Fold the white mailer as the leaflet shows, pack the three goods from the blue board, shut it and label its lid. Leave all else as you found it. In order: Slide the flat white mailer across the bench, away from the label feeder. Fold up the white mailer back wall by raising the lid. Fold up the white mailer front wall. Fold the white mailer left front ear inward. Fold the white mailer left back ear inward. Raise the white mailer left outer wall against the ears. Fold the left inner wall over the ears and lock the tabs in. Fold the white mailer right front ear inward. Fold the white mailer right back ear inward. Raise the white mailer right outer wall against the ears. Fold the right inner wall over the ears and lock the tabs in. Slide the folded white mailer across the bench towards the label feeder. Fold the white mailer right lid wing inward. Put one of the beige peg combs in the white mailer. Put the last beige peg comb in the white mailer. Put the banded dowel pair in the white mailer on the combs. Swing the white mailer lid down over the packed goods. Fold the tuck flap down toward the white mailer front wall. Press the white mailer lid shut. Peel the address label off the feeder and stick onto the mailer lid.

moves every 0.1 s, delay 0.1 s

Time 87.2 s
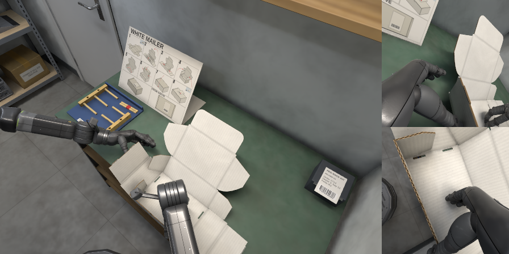C553 R486704303493587451507550586096t515488623i521605625m504606625r488607622l472604602e506654230 L457695363569532435437482424096t515512623i521399626m504394626r488393622l472397603e337647365

L519507494491502513500
Rt497504500 L520506487496499508500t502498501
L520504482502495502500
L517502479507493497500
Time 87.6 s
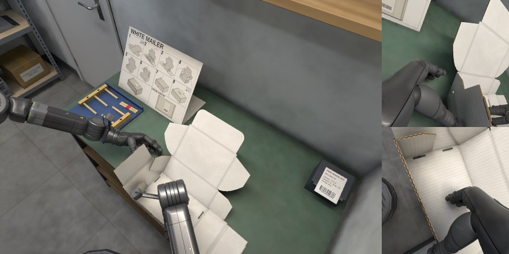C553 R486704303493587451507550586096t515490623i521605625m504606625r488607622l472604602e506654230 L464698359564534431440466428096t515511623i521399626m504394626r488393622l472397603e354632363

Rt497503501 L511500484507493496500
Rt498502501 Lt501500500
Rm502517497
Rm502517496 Lt500501500
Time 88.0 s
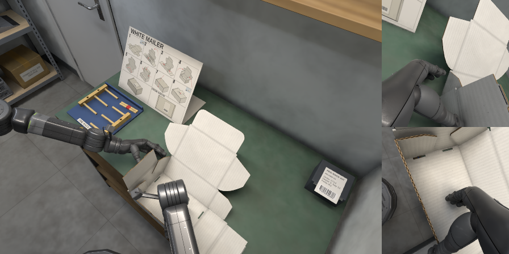C553 R486704303493587451507550586096t515490623i521605625m504606625r488607622l472604602e506654230 L468698354570536438444474421096t516511623i521399626m504394626r488393622l472397603e349645364

Rt498503500
Lt500501500
Rt499503500
Rt499503501
Lt500501500
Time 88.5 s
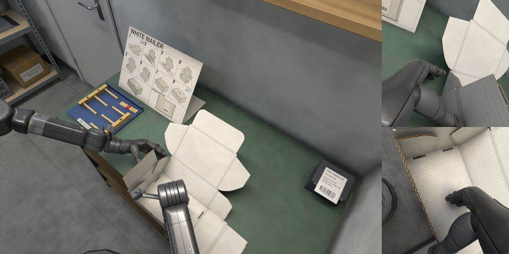C553 R486704303493587451507550587096t515491623i521605625m504606625r488607622l472604602e506654230 L468698354570536438444474421096t516511623i521399626m504394626r488393622l472397603e349646364

Lt499502500
hold
hold
Rt499503500
hold
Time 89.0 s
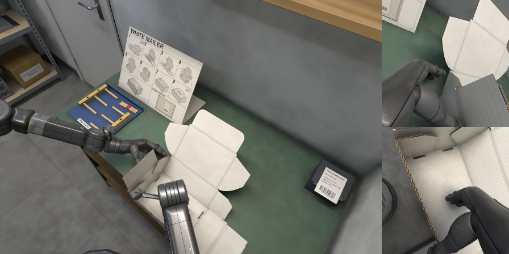C553 R486704303493587451507550586096t515490623i521605625m504606625r488607622l472604602e506654230 L468698354570536438444474421096t515513623i521399626m504394626r488393622l472397603e349646364

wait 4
Rm502518497
hold
hold
Lt500499500
Rt498502501
Rm501518496 Lt500498500
Lt500497501
Lt501496501
Rm502518495 Lt501495502
Lt500496501
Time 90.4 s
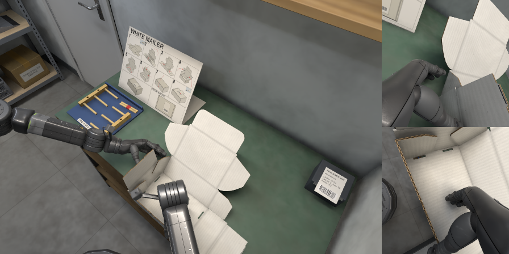C553 R486704303493587451507549587096t515490623i521605625m504606626r488607622l472604602e506654230 L468698354570536438444474422096t515512622i521399626m504394626r488393622l472397603e349645364

Rt499503500
Lt500497500
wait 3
Lt501498501
hold
hold
Rm502518497
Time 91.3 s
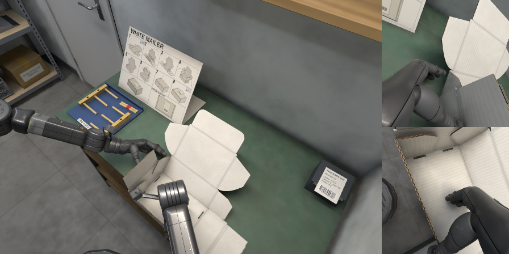C553 R486704303493587451507550587096t516491623i521605625m504606625r488607622l472604602e506654230 L468698354570536438444474421096t515509623i521399626m504394626r488393622l472397603e349646364

Lt501499500
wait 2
Rm502518496
hold
Lt502499500
hold
L502500500
R499511497496499502500 L507504502496502502500t502499501
R499511496497499502500 L512508506491504506500
R499511496 L516506509491507506500t501498501
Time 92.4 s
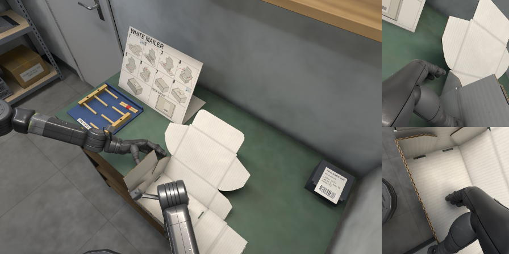C553 R486704303493587451507549587096t516491623i521605625m504606625r488607622l472604602e506654230 L468698354569535437443472423096t516509623i521398626m504394626r488393622l472397603e351644364

R499511496497500503500m503518496 L515502506496512504500t501498500
L513501501500517501500t501499500
L512501498502520499500
L507497494503517498500
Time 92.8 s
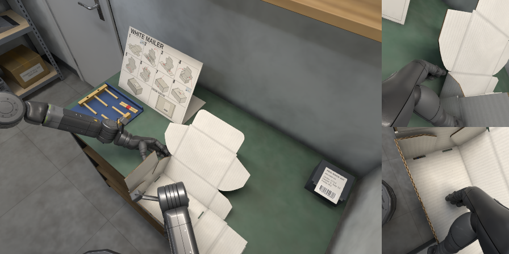C553 R486704303492588453507548588096t516491622i521605625m504607625r488607622l472604602e506654229 L474700356553534422431464437096t516509623i521398626m504394626r488393622l472397603e373631357

Rt498502501 L499489490504511496500t501498501
L492484486503505496500i501496499
Rt497503501 L488484484t500499500i501495499
Rm503518495 L486487482500501500500i501495499
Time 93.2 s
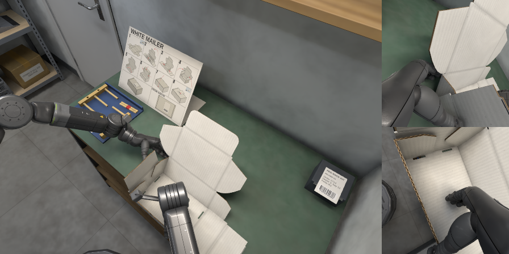C553 R486704303492588453507548588096t516490622i521605625m504606625r488607622l472604602e506654229 L473697352544535417422469446096t516508624i521397625m504394626r488393622l472397603e373630357

L486488481499501502500i500497499
L490491484499496503500
L498494488499489504500i500501501
L503497491500484504500i500502501
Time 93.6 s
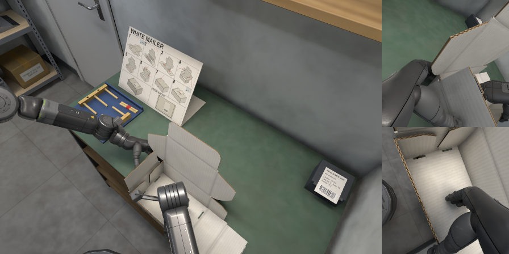C553 R486704303492588453507548587096t515489623i521605625m504607625r488607622l472604602e506654229 L468692346544535417423467445096t515507623i521392623m504392625r488393622l472397603e367623358

Rt497504500 L506499490502482503500t502500500
L505502489507483502500
Rm503517497 L504504488511486502500m501502500r500502500
L504506490515490502500t504499501r500503500
